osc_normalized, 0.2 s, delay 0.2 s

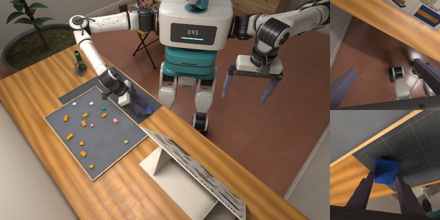R 376 -201 831, -11 52 -85, -98 -21 0, 47. L 462 214 1098, 0 0 -100, 0 -100 0, 128. Base. Camera 990 5 1665, -59 -9 -80, -16 99 0

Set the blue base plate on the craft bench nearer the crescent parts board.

[0.000, 0.000, -0.044, 0.000, 0.000, 0.000, 0.43, 0.000, 0.000, 0.000, 0.000, 0.000, 0.000, -1.00, 0.000, 0.000, 0.000]
